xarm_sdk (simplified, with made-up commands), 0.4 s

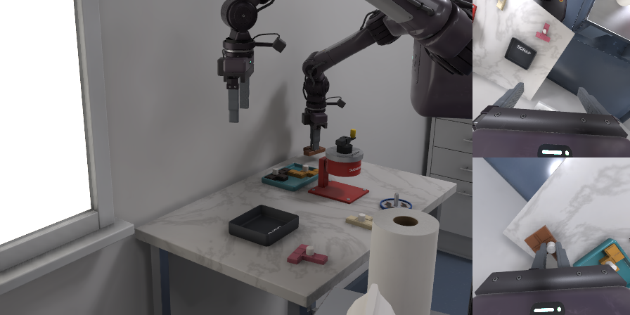R 397 -642 58, 0 0 -100, -38 92 0, 18. L 514 128 378, 0 0 -100, 0 100 0, 110. Base. Camera 255 1477 743, 18 -93 -33, -98 -19 0
right.set_servo_cartesian([397.5, -641.6, 57.9, -180.0, -0.1, -157.5])
right.set_gripper_position(137)
left.set_servo_cartesian([514.0, 127.7, 378.2, 179.9, -0.1, 180.0])
left.set_gripper_position(850)
base.move(0.0, 0.0, 0.0)

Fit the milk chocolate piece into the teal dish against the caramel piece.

right.set_servo_cartesian([399.9, -629.7, 75.9, -180.1, -0.1, -142.1])
right.set_gripper_position(114)
left.set_servo_cartesian([514.0, 127.4, 378.0, 180.0, 0.0, 180.0])
